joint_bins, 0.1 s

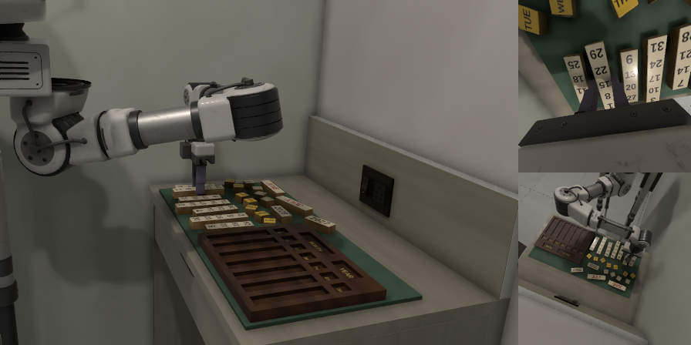R joints 31 102 -88 127 101 -84 95, 563 208 39, 0 0 -100, 0 -100 0, 24. Torso joints 520. Camera 240 -971 437, 36 89 -28, 93 -36 5

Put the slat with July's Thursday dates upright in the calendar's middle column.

132 128 133 129 131 125 117 35 128
